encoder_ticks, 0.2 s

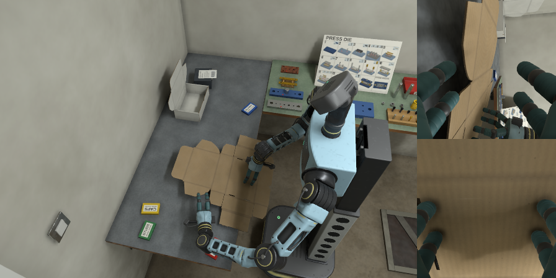R joints 1 19 -47 119 3 -96 -40, 337 -71 15, 24 0 -97, 0 100 1, 100, tips 18 -58 131, 19 58 131, -19 58 131, -19 -58 131. L joints 33 47 -59 66 159 -54 57, 526 167 85, 33 -93 -17, -4 -20 98, 60, tips 19 38 131, 19 -38 131, -19 -38 131, -19 38 131. Torso joints 753. Base. Camera 249 813 1462, 19 -58 -79, -97 -24 -6
2059,2266,1513,3405,2087,952,1598,100,18,-58,131,19,58,131,-19,58,131,-19,-58,131,2418,2579,1378,2799,3854,1429,2701,60,19,38,131,19,-38,131,-19,-38,131,-19,38,131,753,0,0,2048

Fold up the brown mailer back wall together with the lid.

2060,2267,1513,3402,2086,956,1598,98,18,-57,131,19,58,131,-19,58,131,-19,-59,131,2418,2560,1388,2793,3834,1436,2712,60,19,38,131,19,-38,131,-19,-39,131,-19,39,131,753,0,0,2048
